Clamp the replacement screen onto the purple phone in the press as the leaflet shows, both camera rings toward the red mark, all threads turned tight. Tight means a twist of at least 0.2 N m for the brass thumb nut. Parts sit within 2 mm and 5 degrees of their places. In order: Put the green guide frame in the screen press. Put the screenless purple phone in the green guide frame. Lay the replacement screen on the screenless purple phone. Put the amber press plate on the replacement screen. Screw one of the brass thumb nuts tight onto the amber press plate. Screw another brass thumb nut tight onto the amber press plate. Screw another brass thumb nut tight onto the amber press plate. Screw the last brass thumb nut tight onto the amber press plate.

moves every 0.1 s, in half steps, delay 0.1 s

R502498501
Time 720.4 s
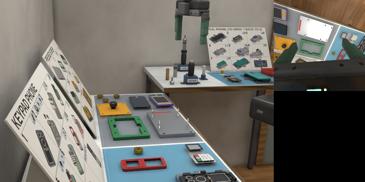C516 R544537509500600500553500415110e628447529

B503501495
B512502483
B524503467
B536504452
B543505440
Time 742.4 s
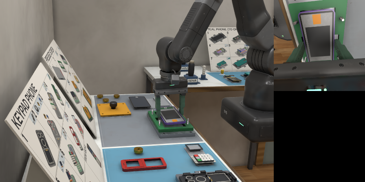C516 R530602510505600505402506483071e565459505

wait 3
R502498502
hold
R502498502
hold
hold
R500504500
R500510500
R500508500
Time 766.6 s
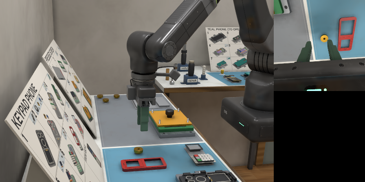C516 R503595456500600501517501401038e561470481

R500550498
R502530502
R502512502
hold
R502498502
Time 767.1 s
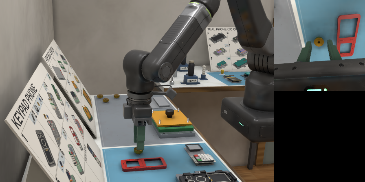C516 R503605455500600501517501401038e557475478

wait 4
R502496502
hold
R502498502
hold
hold
R499508504
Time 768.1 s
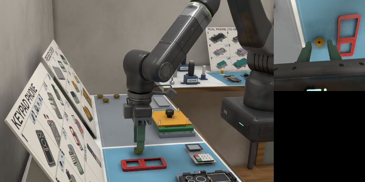C516 R503605456500600501517501401038e558475478

R499516504
R500518502
R502516502
R502514502
R502510502
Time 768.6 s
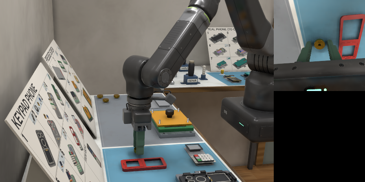C516 R503610456500600501517501401038e555477476

hold
hold
R502498500498500500479
hold
R500498502
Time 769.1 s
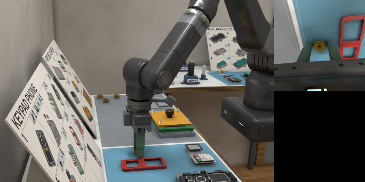C516 R503610456500600500517500401038e555478476

hold
hold
hold
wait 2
R502484502500500500490
R502468502500498500500
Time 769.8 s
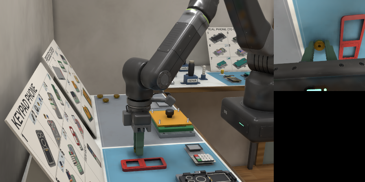C516 R503610456500600500517500401025e555477477

R502446502500480500500
R504430503500456500500
R506428513500430500500
R512444526500408500500
R517468537500400500500
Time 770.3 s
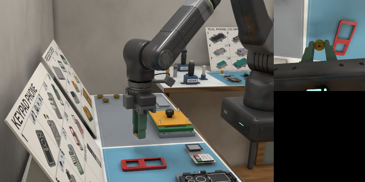C516 R503595458500600500555500417025e563468484

R520488545500398500500
R521496548500396502500
R521498548500396502500
R522498546502398500500
R520498543502398500500
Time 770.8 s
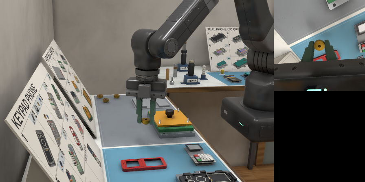C516 R509592469500600500600500499025e566463490

R520498543500398500500
R522498546500398500500
R521498548500398500500
R523498548500398500500
R525498552500398500500
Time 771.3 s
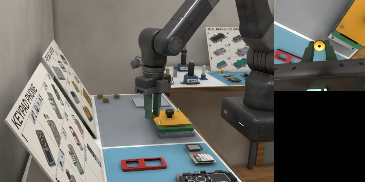C516 R514592481500600500557500582025e569459496

R525502554500398502500
R525512554500408500500
R522524546502426500500
R514528528502456500500
R506524511500484500500
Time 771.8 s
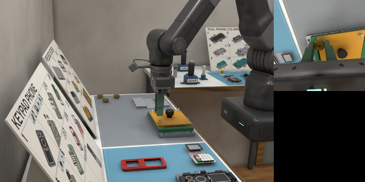C516 R520596495500600500480500598025e568458500

R504514503
hold
hold
hold
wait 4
R500502500
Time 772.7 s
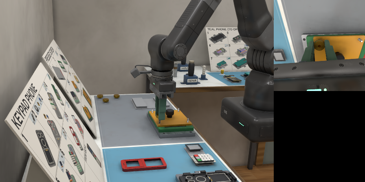C516 R520598495500600500477500597025e566459500

R500506500
R500508500
R502508500
R502510500
R502512502500508502500
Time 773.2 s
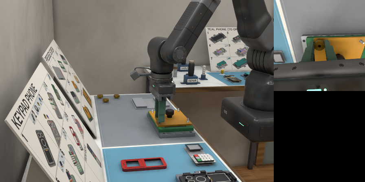C516 R520601495500600500477500597025e564461499

R502508502500548502500
R502502500500594500500
R502502500498614500500
R502502500498618500500
R502502500500620500500
